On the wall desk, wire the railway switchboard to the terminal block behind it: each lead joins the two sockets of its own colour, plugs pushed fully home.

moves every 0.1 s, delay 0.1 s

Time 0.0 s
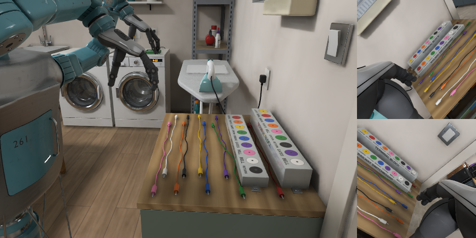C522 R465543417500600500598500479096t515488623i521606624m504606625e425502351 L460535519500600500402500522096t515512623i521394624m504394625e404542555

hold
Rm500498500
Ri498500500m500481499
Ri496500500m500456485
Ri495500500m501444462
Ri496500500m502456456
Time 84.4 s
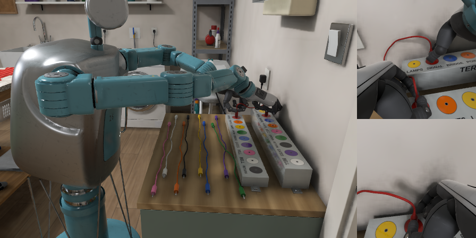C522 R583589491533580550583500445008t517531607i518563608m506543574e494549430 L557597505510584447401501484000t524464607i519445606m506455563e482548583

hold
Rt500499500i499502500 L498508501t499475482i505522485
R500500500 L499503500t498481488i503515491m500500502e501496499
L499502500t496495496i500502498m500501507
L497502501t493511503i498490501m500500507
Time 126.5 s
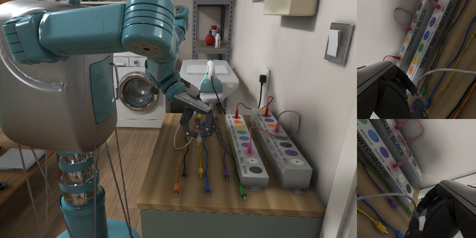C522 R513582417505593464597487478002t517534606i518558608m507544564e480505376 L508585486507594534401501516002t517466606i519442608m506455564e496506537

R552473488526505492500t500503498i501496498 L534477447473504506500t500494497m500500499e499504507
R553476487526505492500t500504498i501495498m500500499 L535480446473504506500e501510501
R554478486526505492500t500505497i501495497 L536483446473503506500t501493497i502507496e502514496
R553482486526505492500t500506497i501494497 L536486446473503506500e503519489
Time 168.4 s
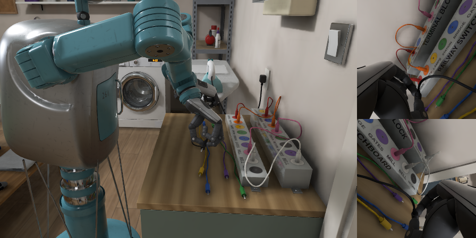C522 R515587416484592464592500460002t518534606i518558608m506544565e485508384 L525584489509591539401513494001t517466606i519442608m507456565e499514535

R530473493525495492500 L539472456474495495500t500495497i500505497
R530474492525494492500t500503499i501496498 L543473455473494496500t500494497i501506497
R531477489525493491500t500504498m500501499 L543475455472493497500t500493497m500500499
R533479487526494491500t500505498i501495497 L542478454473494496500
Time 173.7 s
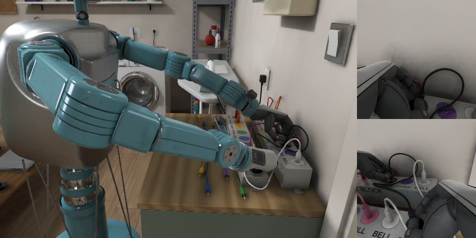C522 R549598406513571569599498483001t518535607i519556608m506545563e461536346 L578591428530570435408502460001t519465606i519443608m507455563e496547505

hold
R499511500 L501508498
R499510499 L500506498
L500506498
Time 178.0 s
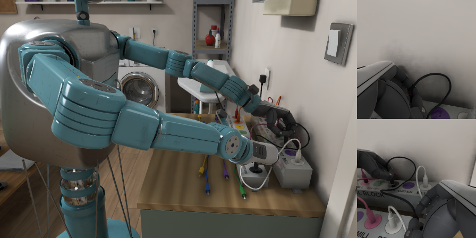C522 R549595407513571569599499484001t519534607i519556608m507543571e460536345 L578587426529570435408501460000t519459604i520449605m506457571e496545505

Rt502521486i504481486m500500497 Lt502481487i504518488m500500497
Rt502524484i505479485m500500497 Lt502480486i504519487m500500497
Rt502525482i505479484m500500497 Lt503479484i505519485m500500497
Rm500500497 Lt503478484i505520484m500500497
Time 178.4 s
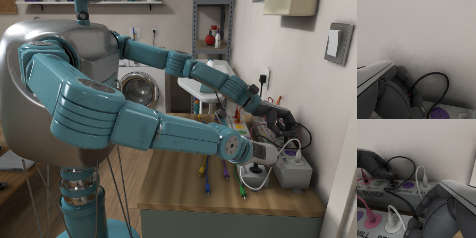C522 R549595407513571569599499484001t519534607i519556607m507543568e460536345 L578587427529570435408501460000t519459605i520450606m506457568e496545505

R500504500m500500497 Lm500500497
Rm500500497 L500506502m500500497
R500506500 L501507500t503477483m500499498
R500507500t501526481i505478484m500501498 L501509500
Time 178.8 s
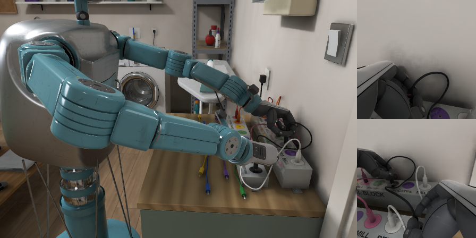C522 R549595407513571569599498484001t520534608i519555607m507543564e460536345 L578587426529570435408502460000t519459605i520450607m506457564e496545505

R499509500 L501510501m500499499
R499510500 L501511501m500499499
R499512500 L501512501
R499513500 L501514502
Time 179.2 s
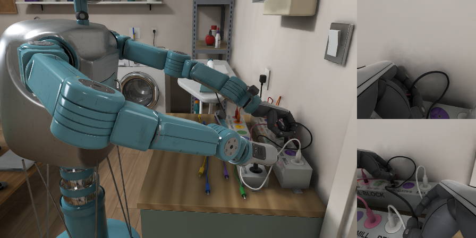C522 R549595407513571569599498484001t521534608i519555606m507544563e460536345 L578588426530570435408502460000t519459606i520450607m506455563e496546503

R499514499 L501515502
R499514499
hold
hold
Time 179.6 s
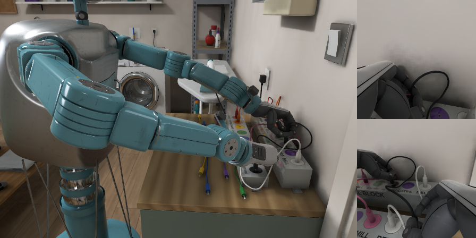C522 R549595407514571570599497483001t522534608i519555606m507544563e460536346 L578588426530570435408502460000t519459605i520450607m506455563e496546503

R499514499
R499514498 L501515502
hold
R498515498 L501516502
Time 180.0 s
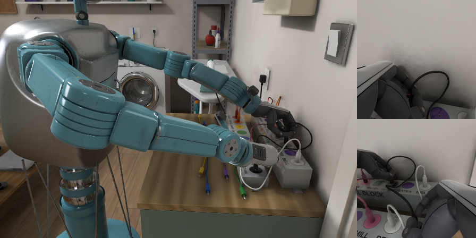C522 R549595407514571570599497484001t522534608i519554605m507544563e460536346 L578588426530570435408502460000t519459605i520450607m506455563e496546503

R498515498
R498516498
hold
Ri504479487m500501500
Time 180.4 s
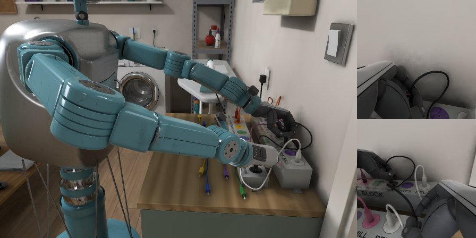C522 R549596407514570570599497483000t523534607i519554605m507544563e460537346 L578588426530570435408502460000t519459605i520450607m506455563e496546503

hold
hold
R499515499 L502516501
L503516501
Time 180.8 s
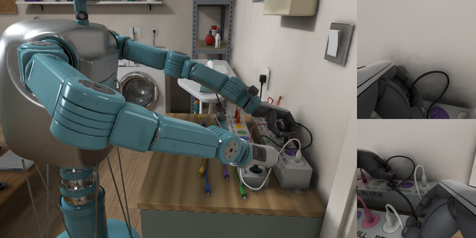C522 R549596407514570570599497483001t523534607i520554605m507545563e460537346 L578588426530570435408502460000t519459605i520450607m506455563e496546503

R499515499 L503515501
R499514500 L504507502t503477482i505521482
L503503502
R498511499 L503503502t503476481
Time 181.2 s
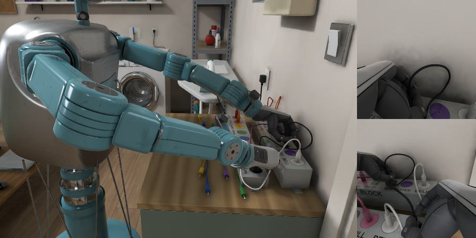C522 R550597407513571569599498483000t524534607i519554606m507545563e460537346 L578591425529571435408501460000t519459606i520450607m506455563e495547501

L503503502
hold
hold
R499507500t499526482 L502502501t503476482
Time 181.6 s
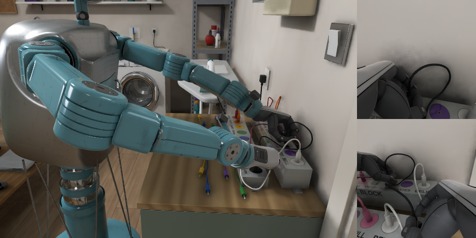C522 R550597407513571569599498484000t524534608i519554606m507545563e461537346 L579591425529570435408501460000t519459606i520450607m506455563e494547500

R499503500t499520487i503486492m500499502 L501501501t502483488i504514488m500500502
R499502500t496508495i500498498m500498507 Lt500497497i500499497m500501504
Rt495498498i499508501m500500508 L500500502t499509500i498488500m500501509
Rt495496499i499510502m500499505 L499497504t499511502i498487501m500501506
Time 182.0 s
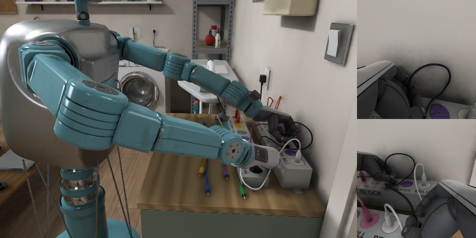C522 R550597407513571569599498484000t524534608i519555606m507544567e461537346 L579591425529571435408501460000t519459606i519449607m506456565e494547501

Rt494495499i499510502 L499493506t499510502m500500505
Rt494497500i499504501m499500502 L498491506t499506500i499495500m500500503e506493514
Rt495498500m499500504 L497492505t500502499
Rt499500500 L497496503t500500499m500500502
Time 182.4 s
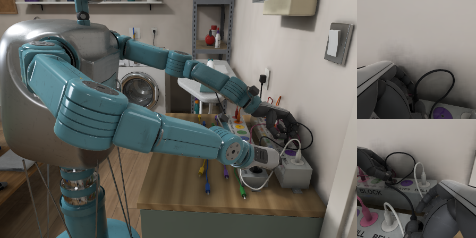C522 R550597406512571569599499484009t516529606i518564608m506544572e460537346 L578588428529571436409501460008t517470607i518437608m506456572e497545506

Rt501502499i500498499m500500502 L499499501m500500502
Rt503505498i501496498m500500498 Li500501500
Rt502507497i501493497m500500497
Rm500500497
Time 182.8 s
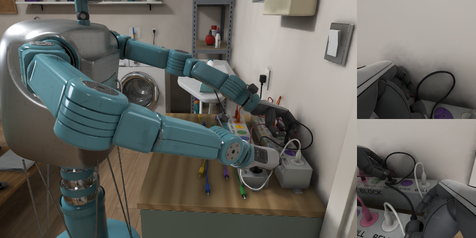C522 R550597406512571569599499484006t517532605i518562607m506543572e460537346 L578587428529571435408501460007t518469606i518437607m506457574e497545507

Rt500503500i500499500m500500497
Ri500500501m500500497
Rm500500497
Ri500500501m500500497 Lt500495500i500505500
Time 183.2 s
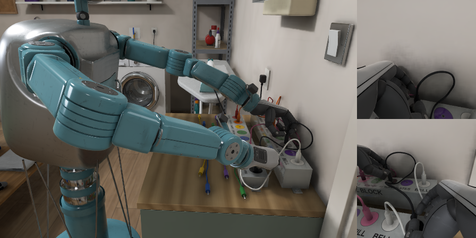C522 R549597406512571569599499484003t517533606i519559606m506543568e460537346 L577587428529570435408501460007t518469606i518437607m507457574e497545507

Rt500497500i499504501m500501504
Rt500497500 Li501505500
Rt500496501m500500503 Li501505500
Rt501499501m500500502 Lt500501500i500502500
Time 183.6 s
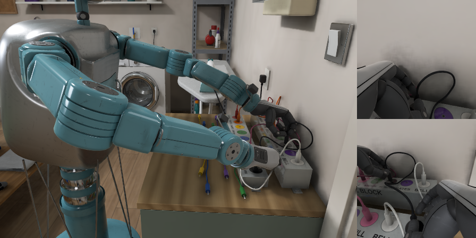C522 R550597406512571569599499484008t517531606i518563607m506544571e461537346 L578587428529571435408501460001t518465607i519442608m507457574e497545507

Rm500500502 Lt501494496i502509496m500500499
Rt500501500 Lt502483489i503517489m500500497
Rm500500502 L500501500t503476483i505523483
Rm500500502 Lt503475483m500500497
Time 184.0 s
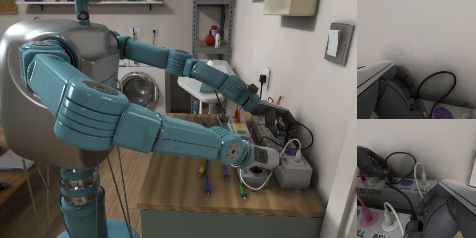C522 R550597406512571569599499484008t518530607i518563608m506544573e461537346 L578587428529571435408501460001t518466607i520443608m507456572e497545507

Lm500500497
Li505523482m500500497
Lm500500497
L501502500m500500497
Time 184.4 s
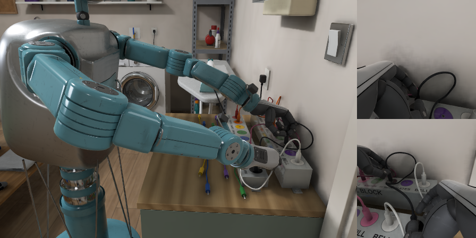C522 R550597406512571569599499484008t517531607i518563608m506543574e461537346 L577587428529570435408501460001t518465607i519443609m507456569e497545507

hold
L501503499m500500497
L501505499
hold
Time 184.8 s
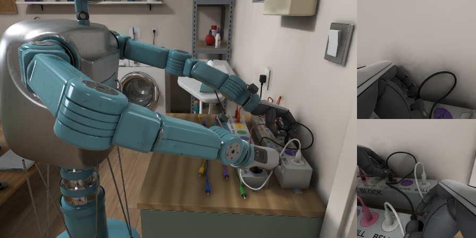C522 R550597407512571569599499484008t517531607i518563608m506543574e461537346 L578587428529570435408501460001t518466607i519443608m507456565e497545506

L500505499m500499498
hold
hold
Lt501474480i505521486
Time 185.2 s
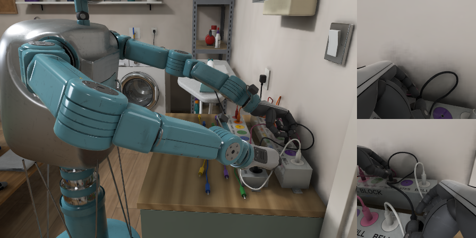C522 R550597406512571569599499484008t517531607i518563608m506543574e461537346 L578588428529570435408501460001t520466608i519445607m507455563e497545506

hold
L501503500500500500500
hold
L500504500t500473479
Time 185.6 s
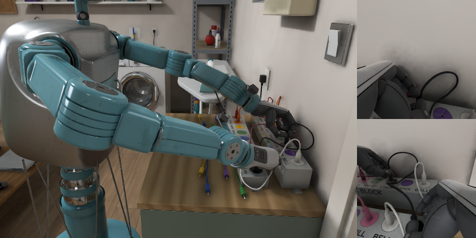C522 R550597407512571569599499484008t517531607i518563608m506543574e461537346 L578588428529570435408501460001t521466609i519445607m507455563e497545506

hold
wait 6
Lt500473477
hold
hold
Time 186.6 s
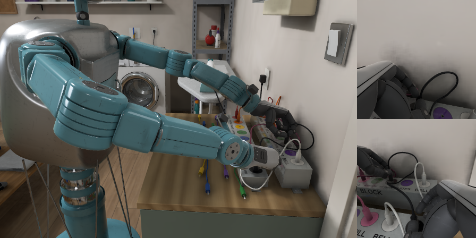C522 R550597406512571569599499484008t517531607i518563608m506543574e461537346 L578588428529570435408501460001t520466609i519445607m507455563e497545506

hold
hold
Li505520487
hold
L501504499
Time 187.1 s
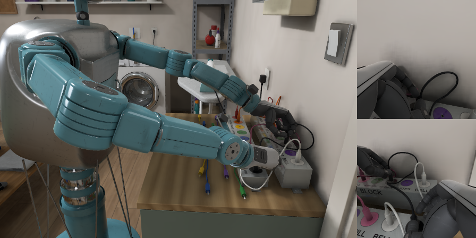C522 R550597406512571569599499484008t517531607i518563608m506543574e461537346 L578587428529570435408501460001t520466608i519445607m507455563e497545506

L501504498
L501504498
L501505498
L501506498
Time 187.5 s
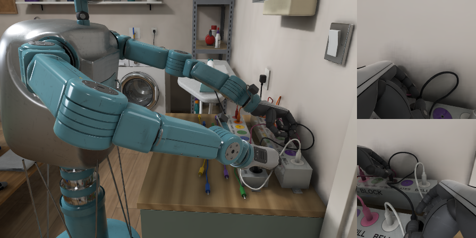C522 R550597407512571569599499484008t517531607i518563608m506543574e461537346 L578587428529570435408501460001t520466608i519445608m507455563e496545506

L501508499
L501509500
L500509501
L500510502
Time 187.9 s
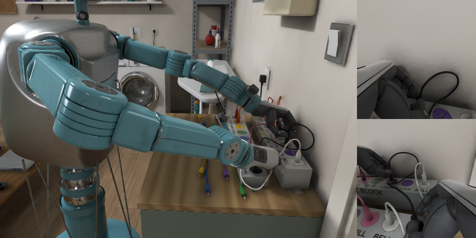C522 R549597407512571569599499484008t517531607i518563608m506543574e461537346 L578587428529570435408501460001t520466608i519444608m507455563e496545505

L501511502
L501512502
L501513502
L501515503t501475480i505522483
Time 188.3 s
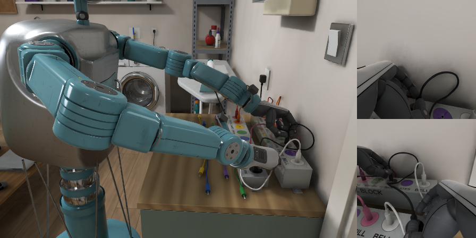C522 R549597406512571569599499484008t517531607i518563608m506543574e461537346 L578588428529570435408502460001t520466608i519444608m507455563e496546506

L501516503
hold
Lt499473480i506524482
hold
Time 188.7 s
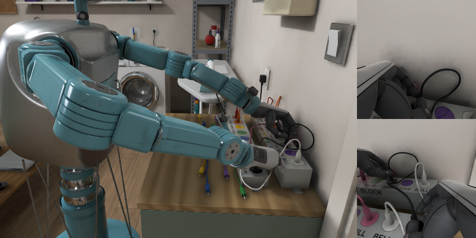C522 R549597407512571569599499484008t517531607i518563608m506543574e461537346 L578589428529570435408501460001t523466607i519444608m507455563e496546506

hold
L500510501
L499509501
hold
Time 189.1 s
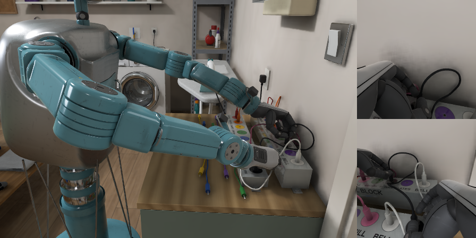C522 R549597407512571569599499484008t517531607i518563608m506543574e461537346 L578589428530570435408502460001t523466608i519445608m507455563e496546506

L498510501
L498511502
L499512501
L499513501
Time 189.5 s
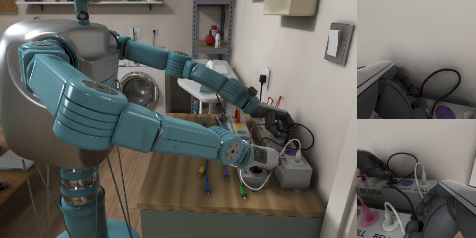C522 R549597407512571569599499484008t517531607i518563608m506543574e461537346 L578589429530570435408502460001t524466607i519445608m507455563e497547507

L499514501
hold
hold
Rt500499500i500501500 L500506500t498473481
L500503500t497477484i504520485m500500501
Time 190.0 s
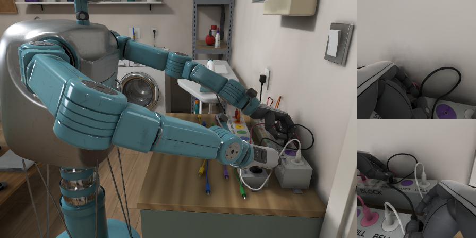C522 R549597406512571569599499484008t517531607i518563608m506543574e461537346 L578590429530570435408502460001t524466607i519444608m507455563e496547507

R501500500i500501500 L500502500t497488494i502507494m500501505
R500499500 Lt495501499i499494499m500499508
R500499500 L500501500t495505499i499491499m500501509
R500498499 L500500502t494507500i498490500m500500507
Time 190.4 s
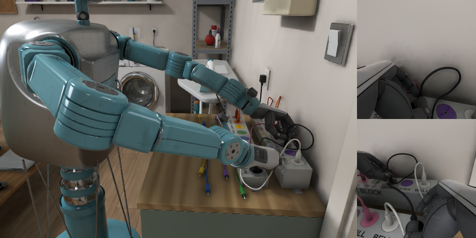C522 R550597407512571569599499484009t517530607i518564608m506544574e460537346 L577590429529570435408501460001t523465607i519443608m507456567e496547507

R500495496 L499496505t495507500i499494500
R498490492 L496489509t498502500i500498500
R497486491 L492482515i500501500e507489527
R497483491499500500500 L489477522501500500500e508485535
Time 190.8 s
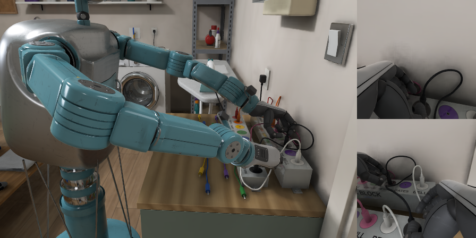C522 R549595405512571569599499484009t517530607i518564608m506544574e459536345 L577588431529570435408501460012t517472607i517434607m507456574e498546511

R494479492494499501500 L484475530505501501500t501499500e507482541
R490477491489499501500e491476493 L478477538511503502500e505479544
R484475493484500501500 L473481545516504503500e502475545
R479476495481500502500 L470485551520504504500e498473544
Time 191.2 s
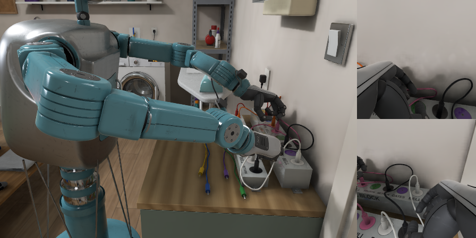C522 R547586401511577563599498484009t517530607i518564608m506544574e455529342 L570578443528575440408504461010t517471606i518435608m507456574e501539527

R473480499478500502500 L467489555523504504500e494473542
R468484502475500502500 L465492558525505504500e491473540
R465491506473500503500 L463497560527506505500e489475537
R464498509472500503500 L463501561529506506500e487478535
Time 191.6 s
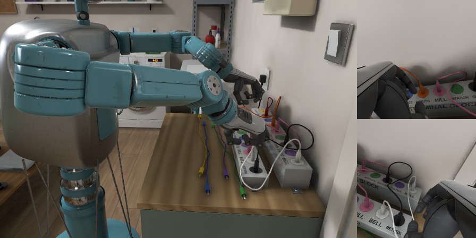C522 R533577399509595531599495485009t517530607i518564608m506544574e451519340 L554573471521593470405512471010t518471606i518435608m507456574e497525550

R464506512471499503500 L463506561530506506500e486481531
R466513513471499503500 L462509560530506505500e486485526
R470520513471500504500 L463514559530505505500e487489523
R474525512471500504500 L466518556530505505500
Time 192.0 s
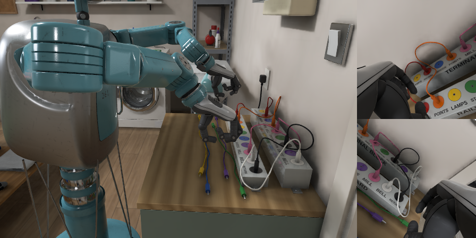C522 R520579401506600495599493487009t517530607i518564608m506544574e457515345 L540575495515599505403515483010t518471606i518435608m507456574e493520560

R479528510472500503500 L468523552529505506500
R484528508473500503500 L471527547528505505500
R489527506475500503500 L475531539526505504500
R493527504477500502500 L480534531523504504500e506511492
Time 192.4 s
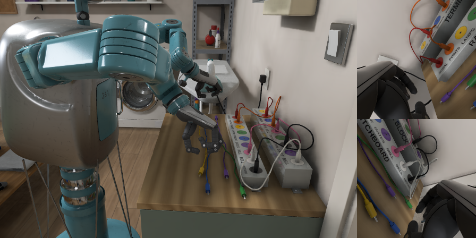C522 R510591404502587451599493490009t517530607i518564608m506544574e480517368 L525586521511587548401513499010t518471606i518435608m507456574e489521567

R496524502480500502500 L486534521520504504500
R497520502484500502500 L491532514517503503500
R498515502489500501500 L495526507512502502500
R499511501493499501500 L498519503507501501500
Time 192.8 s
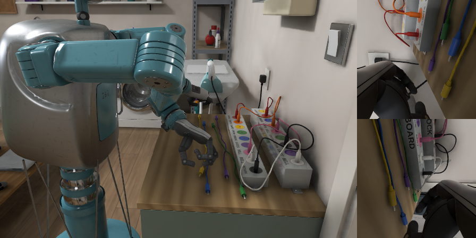C522 R509600405499571430599493492009t517530607i518564608m506544574e487525383 L520599531511571569401508507010t518471606i518435608m507456574e493528560

L499510500
R500502500499500500500 L500503500501500500500
hold
hold
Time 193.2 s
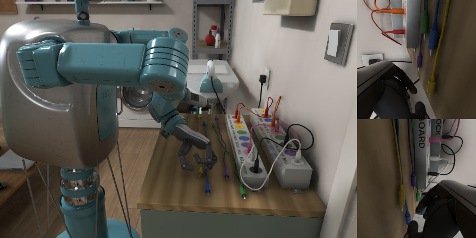C522 R509602405500568426599493493009t517530607i518564608m506544574e488526384 L519603531511568572401507508010t518471606i518435608m507456574e494530559

hold
hold
R500499500
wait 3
R498504499500506500500 L500507488
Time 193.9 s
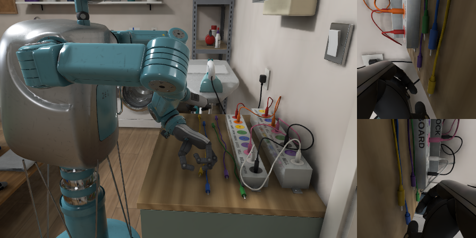C522 R509602405500568426599493493009t517530607i518564608m506544574e488526384 L519603531511568572401507508010t518471606i518435608m507456574e494530559

R495509498500512500500e502509506 L501514479
R494511497500514501500e503506511 L501515483
R495510498500513500500e503505511 L500512494
R497510500500508500500e501509505 L499509500
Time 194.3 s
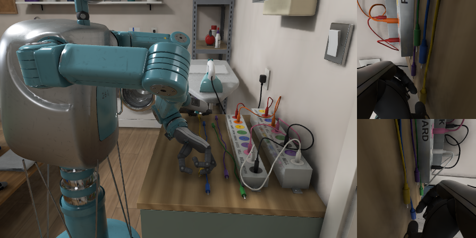C522 R507605404489568427598493479009t517530607i518564608m506544574e489528387 L520607525511568572401507508010t518471606i518435608m507456574e496534553

R499510500e500509502 L500506500
R504507501e501504503
R509503505
R509501511
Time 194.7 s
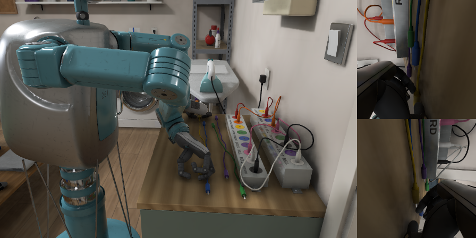C522 R506609404484568428596493472009t517530606i518564608m506544574e489531389 L519609525511568572401507508009t516470606i518435608m507456574e496536552

R507501516t501499500 Lt503501501
R506501520
R506501520t502499500 Lt504501501
R503502513
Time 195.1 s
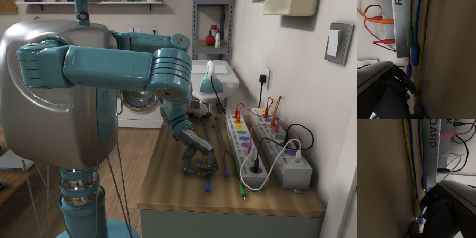C522 R509609410484568428596493472010t516529606i518564608m506544574e490532394 L519609525511568572401507508010t516470606i518435608m507456574e496536552

R501503505 Lt504501501
Lt504501501
Rt503499501
Rt504499501 Lt505501501
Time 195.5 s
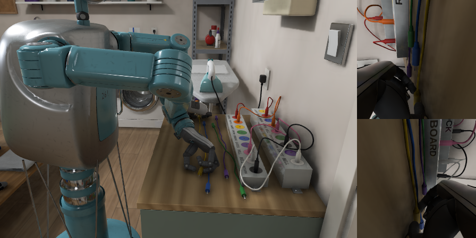C522 R510609413484568428596493472009t516530606i518564608m506544574e491533397 L519609525511568572401507508010t516470606i518435608m507456574e496536552

hold
Rt503502501i500497500 Lt503498501i500503500
Rt502504501i500495500 Lt502496500i501505500
L500502500t501496500
R501502500i501495500 Lt501496500i500505500
